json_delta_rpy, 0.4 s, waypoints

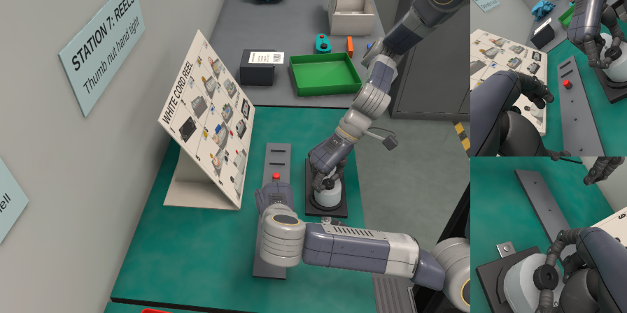R 338 21 60, 0 1 -100, 82 57 1, 13, tips 15 26 107, 24 65 108, 6 45 62, -10 43 56, -22 42 51. L 452 164 122, 4 -34 -94, -9 94 -34, 65, tips 15 -7 125, 24 -87 126, 7 -86 125, -10 -40 66, -21 -39 60. Base. Camera 458 691 794, 12 -72 -69, -99 -11 -6

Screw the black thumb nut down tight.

{"right": {"position": {"x": -2.1, "y": 1.9, "z": -1.6}, "rotation": {"roll": 0.6, "pitch": -1.2, "yaw": 3.8}, "grip": 0.00, "thumb": {"thumb_x": 6.0, "thumb_y": 14.0, "thumb_z": -6.0}, "index": {"index_x": -2.2, "index_y": -16.4, "index_z": -10.0}, "middle": {"middle_x": 0.0, "middle_y": 0.0, "middle_z": -0.1}, "ring": {"ring_x": 0.2, "ring_y": -0.5, "ring_z": 0.1}, "little": {"little_x": 0.6, "little_y": -0.8, "little_z": 0.2}}, "left": {"position": {"x": -0.5, "y": 0.7, "z": 0.0}, "rotation": {"roll": -0.1, "pitch": 0.0, "yaw": 0.0}, "grip": 0.68, "thumb": {"thumb_x": 0.1, "thumb_y": -0.4, "thumb_z": 0.0}, "index": {"index_x": 0.0, "index_y": 0.3, "index_z": 0.0}, "middle": {"middle_x": 0.0, "middle_y": -0.2, "middle_z": 0.0}, "ring": {"ring_x": 0.0, "ring_y": -0.1, "ring_z": -0.6}, "little": {"little_x": 0.3, "little_y": 0.1, "little_z": -0.1}}, "base": {"forward": -0.8, "left": 0.3, "turn_left": 0.0}}
